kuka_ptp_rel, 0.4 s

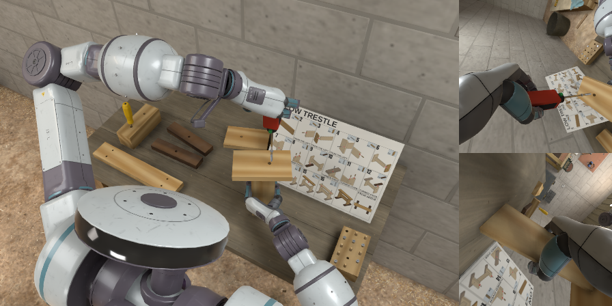R joints 51 41 -49 128 18 -18 -65, 635 43 127, 95 30 -1, -30 95 -2, 24, tips 22 28 150, 30 80 151, 7 66 151. L joints 150 46 -82 127 82 -64 -4, 599 12 522, 70 12 -70, -16 99 0, 35, tips 22 -30 153, 29 -85 154, 5 -85 154. Torso joints 409. Base. Camera -73 -300 1222, 53 36 -77, 51 -86 -4

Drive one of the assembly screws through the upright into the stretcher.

R: PTP_REL {A1 -0.07, A2 0.08, A3 0.06, A4 0.06, A5 0.00, A6 0.08, A7 0.02}
R: GRIP(9.7)
L: PTP_REL {A1 -1.38, A2 0.60, A3 -0.47, A4 1.29, A5 -1.92, A6 0.51, A7 0.70}
L: GRIP(20.3)
L: SET_thumb({thumb_x -1.4, thumb_y 0.0, thumb_z 0.0})
